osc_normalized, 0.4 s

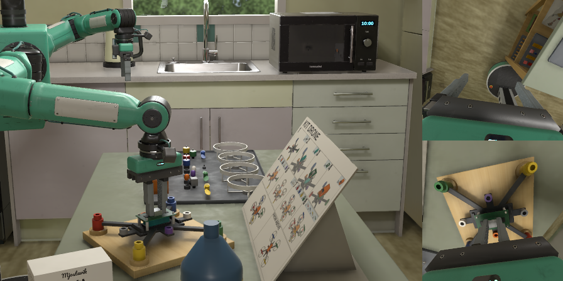R 354 -753 874, -1 0 -100, -94 -35 1, 19. L 417 276 1023, 0 0 -100, 0 -100 0, 110. Base. Camera 158 -2013 1341, 24 94 -24, 97 -25 -1

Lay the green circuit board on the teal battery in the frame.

[-0.001, 0.001, -0.010, 0.000, 0.000, 0.000, 0.48, 0.000, 0.000, 0.000, 0.000, 0.000, 0.000, -1.00, 0.000, 0.000, 0.000]
